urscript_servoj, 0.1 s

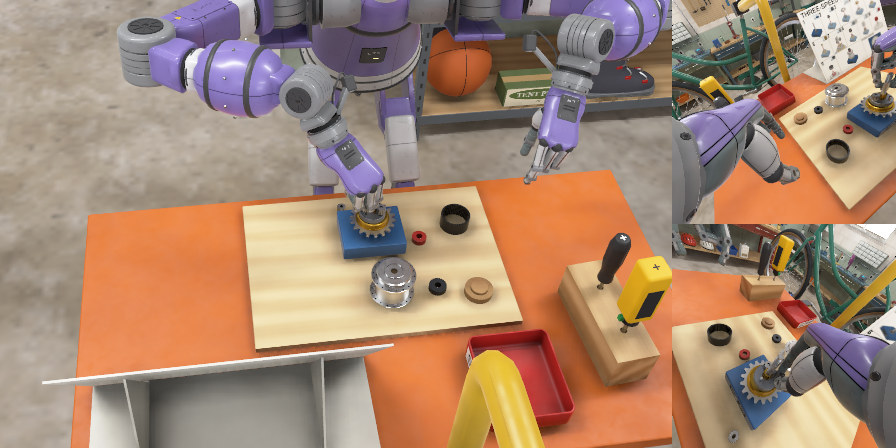R joints 135 51 -92 117 85 -58 37, 504 -76 118, -8 11 -99, 82 57 0, 2, tips 15 34 124, 16 58 126, 6 45 64, -10 42 58. L joints 139 75 -87 125 88 -66 49, 473 201 159, -5 -25 -97, -99 17 0, 34, tips 15 -13 124, 15 -80 125, 6 -44 74, -10 -40 65. Torso joints 329. Camera 1424 -242 1119, -66 8 -75, 10 99 2
servoj([2.3532, 0.8986, -1.6011, 2.0357, 1.4915, -1.0191, 0.6484]) # right
rq_move(249) # right
set_thumb([0.015, 0.034, 0.124]) # right
set_index([0.016, 0.058, 0.126]) # right
set_middle([0.006, 0.045, 0.064]) # right
set_ring([-0.010, 0.042, 0.058]) # right
servoj([2.4305, 1.3039, -1.5256, 2.1877, 1.5398, -1.1562, 0.8563]) # left
rq_move(166) # left
set_thumb([0.015, -0.013, 0.124]) # left
set_index([0.015, -0.080, 0.125]) # left
set_middle([0.006, -0.044, 0.074]) # left
set_ring([-0.010, -0.040, 0.065]) # left
set_torso([0.329])

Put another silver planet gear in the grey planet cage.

servoj([2.3433, 0.9003, -1.6045, 2.0396, 1.4784, -1.0119, 0.6526]) # right
rq_move(255) # right
set_thumb([0.016, 0.043, 0.122]) # right
set_index([0.017, 0.049, 0.124]) # right
rq_move(165) # left
set_middle([0.006, -0.043, 0.074]) # left
set_ring([-0.010, -0.041, 0.065]) # left
